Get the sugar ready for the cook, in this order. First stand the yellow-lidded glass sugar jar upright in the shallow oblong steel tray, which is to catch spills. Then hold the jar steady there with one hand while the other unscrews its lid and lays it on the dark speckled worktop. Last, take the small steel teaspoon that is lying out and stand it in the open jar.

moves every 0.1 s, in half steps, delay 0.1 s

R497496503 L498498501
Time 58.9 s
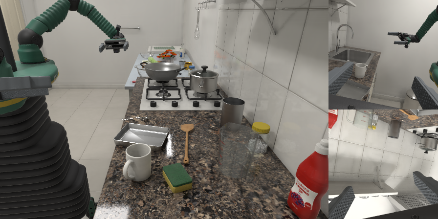C524 R431541373585507552451542576110e353477386 L435544532506507400400506495110e373490587

B502498499
B508493498
B517485496
R505502493 L503498495 B525478494
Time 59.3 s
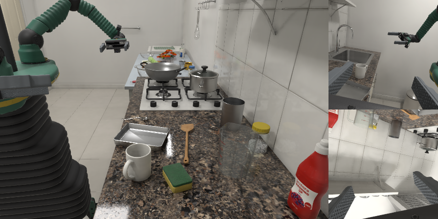C524 R432540373586507551451543576110e355477385 L437544532506507400400506495110e375490586

B532472493
B539466491
B544462490
B547459489
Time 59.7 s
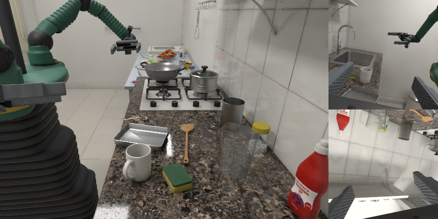C524 R447540358587507549453543577110e367477374 L455544517503507400400506497110e392489574

B549457489
B550457489
B549458488
B547459489
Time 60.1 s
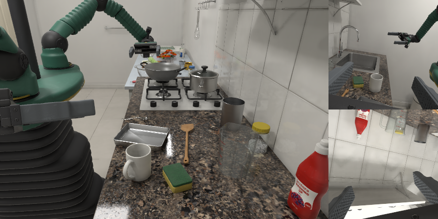C524 R466541338588508546455542579110e387477357 L480544497500507400400506501110e418490557

B543462490
B538467491
B531473492
B524479494
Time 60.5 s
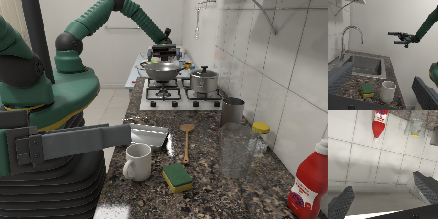C524 R482541320590508543458542580110e404477342 L501545478497507400400506504110e441489540

B516486497
hold
hold
R492492509
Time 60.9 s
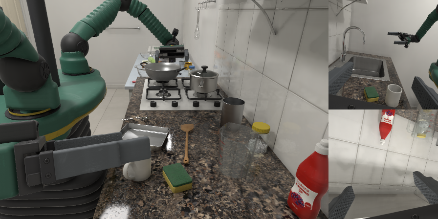C524 R487542314590508543458542581110e410476336 L507545472496508400400506505110e449490534

hold
hold
hold
L501498494
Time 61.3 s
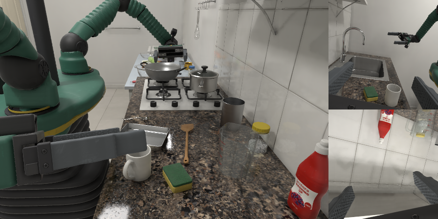C524 R486541316590508543458542580110e410477336 L506544474496507400400506504110e449490534

hold
hold
hold
hold
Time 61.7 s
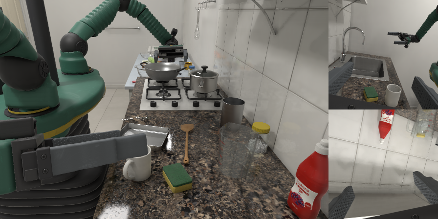C524 R486541315590507543458542581110e410477336 L506544473496507400400506505110e449490534

R516504523499502506474
R535512546502502512500
R553518568501504517500
R561522580501504520500
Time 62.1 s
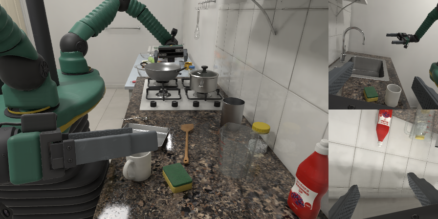C524 R490542320590511542458540581090e412475338 L506544473496507400400506504110e449490534

R564524584501506523500
R564524584501506523500
R564524584501506523500
R564524584502506522500
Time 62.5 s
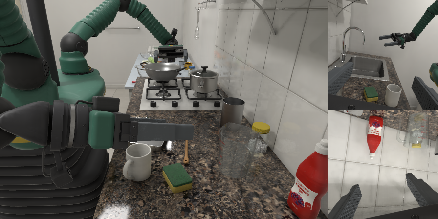C524 R506549339589525538455532583084e418468348 L506545474496507400400506504110e449490534

R565524581502506522500
R565524581501506523500
R565524581501508523500
R565524581501508523500
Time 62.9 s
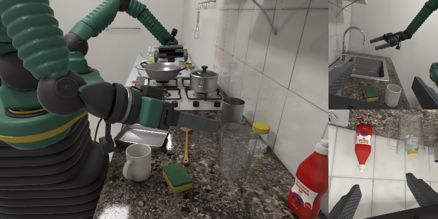C524 R518554354586537536454524585084e424464357 L506545474496507400400506504110e449489534

R565524581501508520500
R565522581501510520500
R566522580499510521500
R566522580499510521500
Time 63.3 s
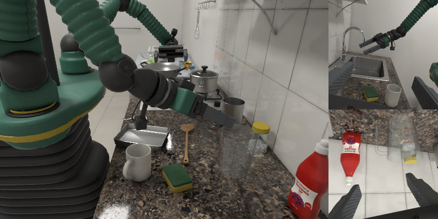C524 R532560371581550532456516588084e431464363 L506545474496507400400506504110e449489534

R566522580501510520500
R565522579501510520500
R566522580498510520500
R566522580498512520500
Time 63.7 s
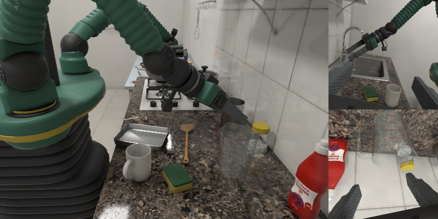C524 R548567390573563526460509591084e442467367 L506545474496507400400506504110e449489534

R565522581500512518500
R565520581500512518500
R566520580500512518500
R567520577500512518500
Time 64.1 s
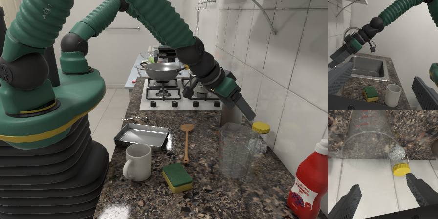C524 R562572408565573520466504594084e456473375 L506545474496507400400506504110e449489534

R569522578498512517500e574566555
R568522576498512517500
R562526568499512514500
R555528553499510511500
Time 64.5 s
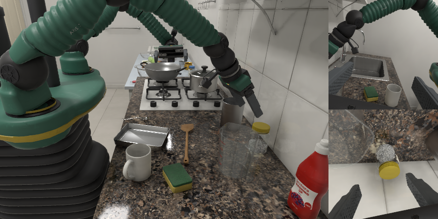C524 R575578424555582515473500596084e470486385 L506545474496507400400506504110e449489534

R541528531
R526524512500502500500
R512514498
R503502495
